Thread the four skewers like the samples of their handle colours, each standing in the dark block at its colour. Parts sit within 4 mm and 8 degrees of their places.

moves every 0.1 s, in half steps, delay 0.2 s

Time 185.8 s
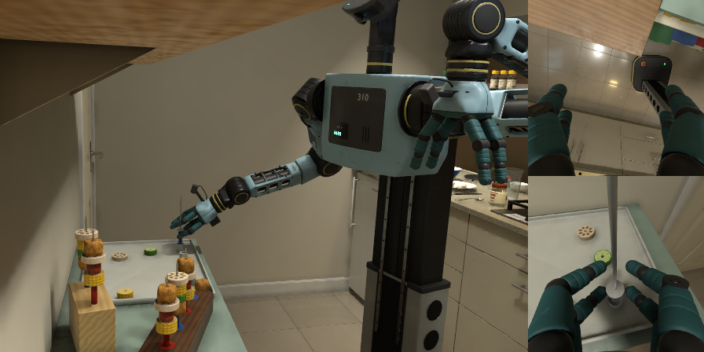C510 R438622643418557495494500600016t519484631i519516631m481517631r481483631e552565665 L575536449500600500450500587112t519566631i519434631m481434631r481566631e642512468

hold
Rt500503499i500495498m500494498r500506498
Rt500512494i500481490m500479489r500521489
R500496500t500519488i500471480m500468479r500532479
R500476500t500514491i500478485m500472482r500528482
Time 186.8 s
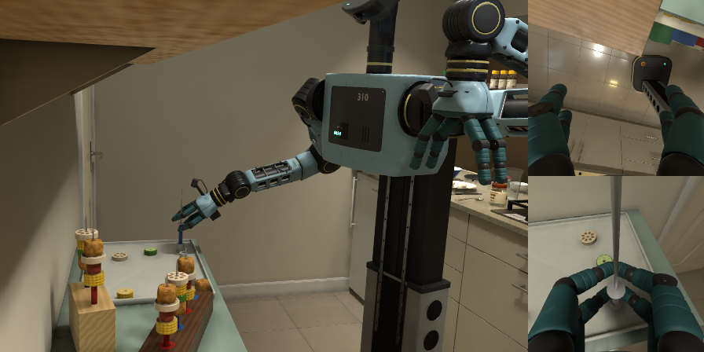C510 R439613640418557496494500600000t519493628i519503627m481511630r481489630e553562667 L575536449500600500450500587112t519566631i519434631m481434631r481566631e642512468

R524484376500482500500e499526474
R525492372500474500500e490520483
R525494372500468500500e481516492
R525496372498464500500e471512497
R527496372498462500500e462510502
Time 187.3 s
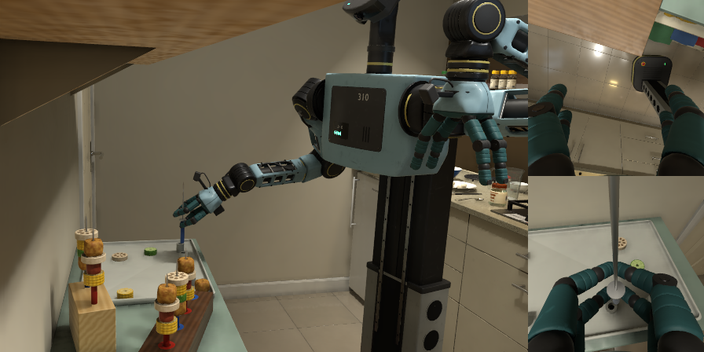C510 R443608618419557487484499599000t519493628i519503627m481511630r481489630e553567662 L575536448500600500450500587112t519566631i519434631m481434631r481566631e642512468

R527496372498460500500e454510503
R527496372498458500500e446512500
R527496372500458500500e439516497
R527496372500458500500e433518492
R527496372500458498500e430518484
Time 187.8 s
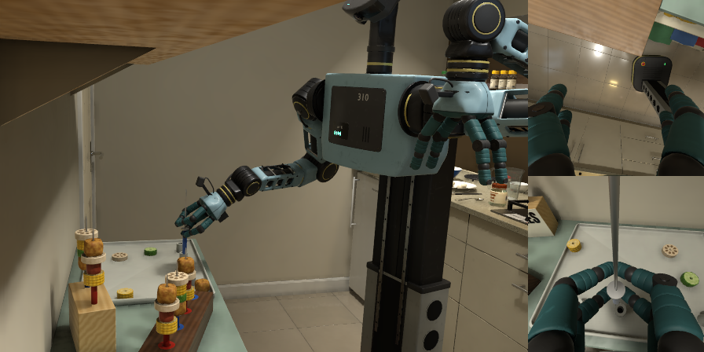C510 R449607590425557466459500591000t519493628i519503627m481511630r481489630e544571661 L575536448500600500450500587112t519566631i519434631m481434631r481566631e642512468

R525496372498458498500e425518479
R526496374498458498500e422520471
R528496374498458498500e421520463
R528496374500458498500e420518455
R527496372500458500500e421516447
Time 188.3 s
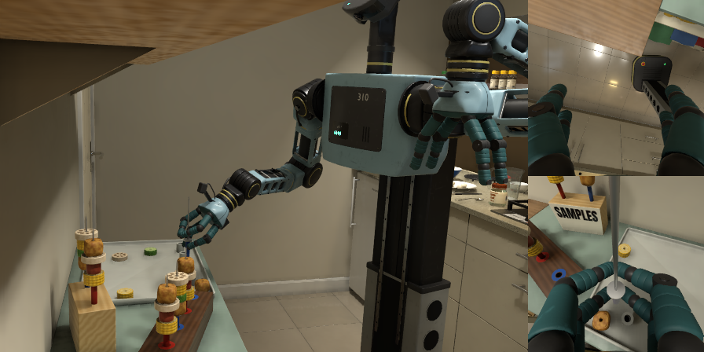C510 R455606563438557447435500576000t519493628i519503627m481511630r481489630e530576655 L575536448500600500450500587112t519566631i519434631m481434631r481566631e642512468

R526496376500460500500e423514443
R522496393498464500500
R518496415498472498500
R512496450498480498500
R507498477
